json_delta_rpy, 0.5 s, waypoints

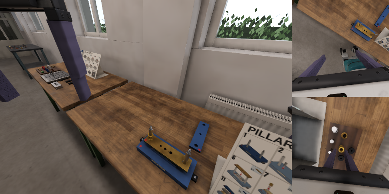R 387 -590 98, 0 0 -100, 81 -59 0, 34. L 328 178 429, 0 0 -100, 0 -100 0, 128. Base. Camera 159 -2 529, 84 -2 -55, -2 -100 0

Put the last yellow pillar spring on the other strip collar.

{"right": {"position": {"x": 4.6, "y": -1.0, "z": -39.9}}, "base": {"forward": -0.3, "left": 0.0, "turn_left": 0.0}}
